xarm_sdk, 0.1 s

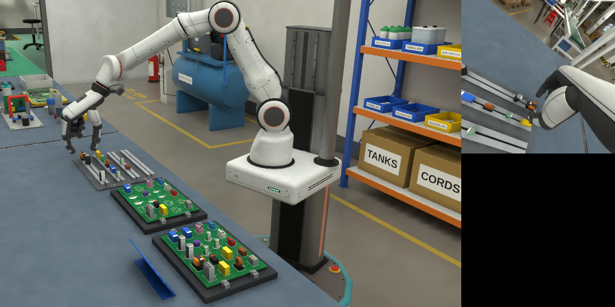R 518 -465 60, -1 1 -100, 93 -37 -1, 28, tips 22 32 177, 22 101 178, 9 62 106, -14 57 94, -30 56 84. Base. Camera 1356 882 605, -72 -60 -35, -64 76 3
arm.set_servo_cartesian([517.9, -464.7, 59.7, -179.5, -0.4, 68.2])
arm.set_gripper_position(178)
arm.move_thumb(21.7, 31.7, 176.7)
arm.move_index(21.7, 101.3, 178.2)
arm.move_middle(8.8, 61.7, 105.5)
arm.move_ring(-14.0, 56.9, 93.9)
arm.move_little(-30.3, 55.5, 84.3)
base.move(0.0, 0.0, 0.0)

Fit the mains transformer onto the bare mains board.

arm.set_servo_cartesian([518.3, -464.2, 45.0, -179.5, -0.4, 68.1])
arm.set_gripper_position(138)
arm.move_thumb(21.7, 36.7, 176.7)
arm.move_index(21.7, 96.2, 178.2)
arm.move_middle(8.7, 61.1, 105.2)
arm.move_ring(-14.1, 56.9, 93.6)
arm.move_little(-30.0, 55.5, 84.4)
